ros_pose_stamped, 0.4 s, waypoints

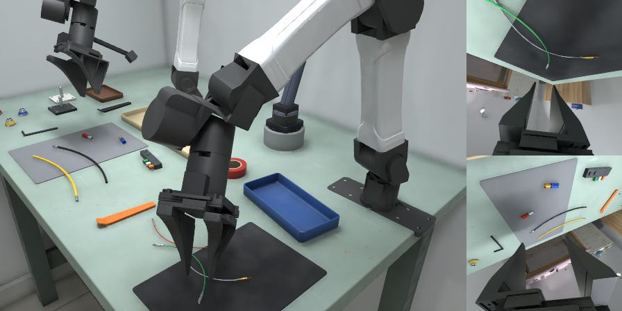R 333 -343 924, 46 33 -82, -11 94 32, 75. L 461 257 851, 56 40 -72, -57 82 2, 31. Camera 701 592 1241, -59 -66 -47, -74 67 0
right_pose: {position: {x: 0.3328, y: -0.3434, z: 0.9235}, orientation: {x: -0.015, y: 0.955, z: 0.169, w: 0.243}}
right_gripper: {position: 0.0750}
left_pose: {position: {x: 0.4612, y: 0.2572, z: 0.8515}, orientation: {x: -0.271, y: 0.888, z: 0.121, w: 0.352}}
left_gripper: {position: 0.0306}

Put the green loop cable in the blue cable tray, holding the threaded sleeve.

left_pose: {position: {x: 0.4617, y: 0.2579, z: 0.8497}, orientation: {x: -0.271, y: 0.888, z: 0.121, w: 0.352}}
